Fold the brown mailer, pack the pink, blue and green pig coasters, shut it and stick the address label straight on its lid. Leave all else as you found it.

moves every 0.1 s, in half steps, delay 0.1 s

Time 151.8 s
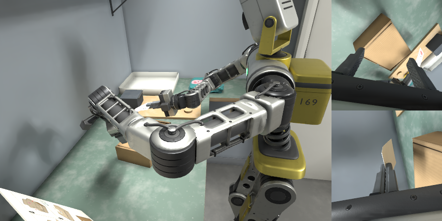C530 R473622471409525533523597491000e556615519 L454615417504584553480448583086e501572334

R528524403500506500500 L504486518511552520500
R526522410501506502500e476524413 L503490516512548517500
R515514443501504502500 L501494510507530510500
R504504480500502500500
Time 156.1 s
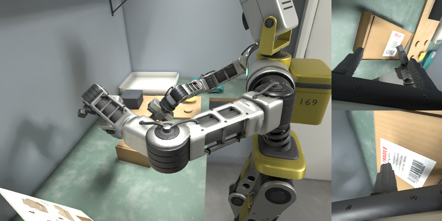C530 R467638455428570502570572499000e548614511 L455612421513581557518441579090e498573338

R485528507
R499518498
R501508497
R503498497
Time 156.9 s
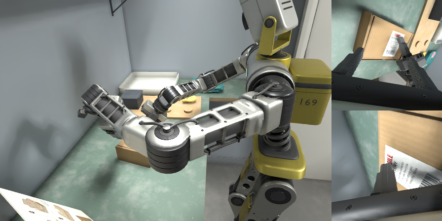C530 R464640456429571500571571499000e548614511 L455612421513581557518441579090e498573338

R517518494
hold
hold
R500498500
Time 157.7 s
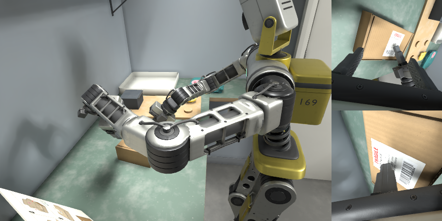C530 R473641453429571500571571499000e551617511 L455612421513581557518441579090e498573338

R517518493
R501514497
R499508498
R499498498
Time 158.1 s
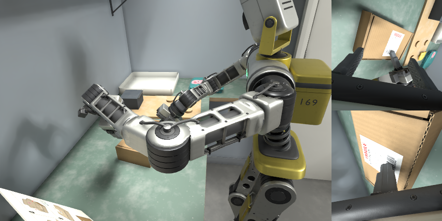C530 R479642451429570501570571499000e553618512 L455612421513581557518441579090e498573338

R502488499
R501486497
hold
R500498500
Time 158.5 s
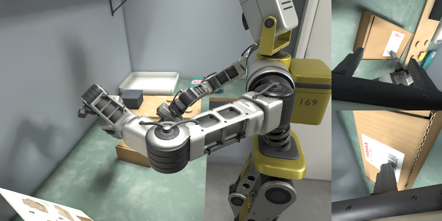C530 R479641450429571501571571499000e552618512 L455612421513581557518441579090e498573338

hold
R501494502500500500510
R508460504500500500507
R516426510500500500525
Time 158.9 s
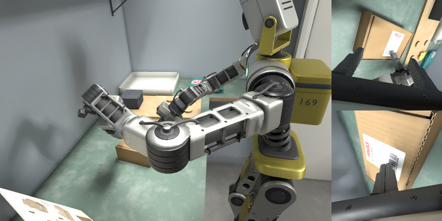C530 R479639451430571501571570499010e552617512 L455612421513581557518441579090e498573338

R522420531499498498500
R525432557500496494538
R524442574500496494500
R521450573500496494500
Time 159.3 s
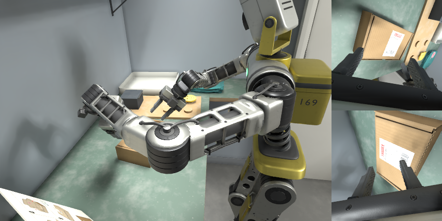C530 R484623459431573499573569501050e551612518 L455612421513581557518441579090e498573338

R513470546
R506490517
hold
hold
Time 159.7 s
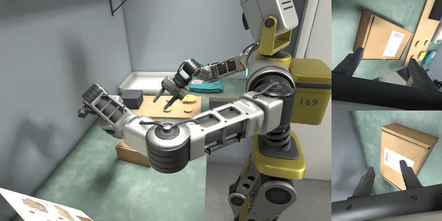C530 R487618467433574498574567502050e555607526 L455612421513581557518441579090e498573338

R498500501
hold
hold
hold
hold
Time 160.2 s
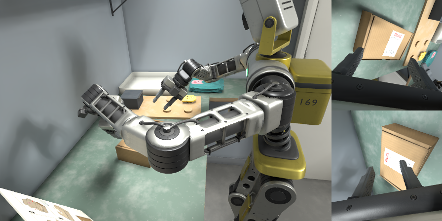C530 R487618467433574498574567502050e555607526 L455612421513581557518441579090e498573338

hold
hold
hold
hold
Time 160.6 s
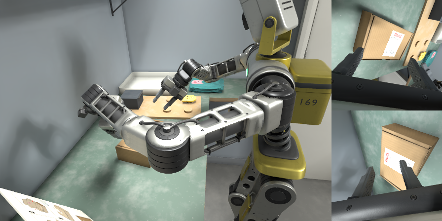C530 R487618467433574498574567502050e555607526 L455612421513581557518441579090e498573338

done
